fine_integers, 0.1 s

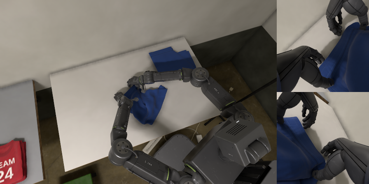R 662 -13 21, 0 0 -100, 88 47 0, 49, tips 13 8 104, 17 70 105, 3 70 105, -11 71 102, -22 70 93. L 642 112 20, -1 0 -100, -98 21 1, 51, tips 13 -8 105, 17 -71 105, 3 -71 105, -11 -72 102, -23 -70 93. Base. Camera 276 303 1080, 29 -27 -92, -67 -74 1
66194,-1321,2121,16155,26941,40,4923,1266,828,10415,1740,7001,10512,325,7020,10487,-1074,7088,10209,-2222,6970,9308,64229,11156,1975,19717,-24386,-62,5092,1299,-754,10470,1748,-7094,10501,334,-7117,10527,-1068,-7221,10185,-2273,-6965,9314,0,0,0

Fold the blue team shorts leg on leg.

66232,-1350,1887,16155,26935,53,4986,1194,769,10462,1736,6973,10510,323,7025,10468,-1077,7119,10208,-2301,7266,9166,64252,11172,1746,19720,-24382,-63,5119,1285,-693,10470,1744,-7114,10501,331,-7105,10494,-1071,-7202,10185,-2356,-7290,9206,-1,-1,0
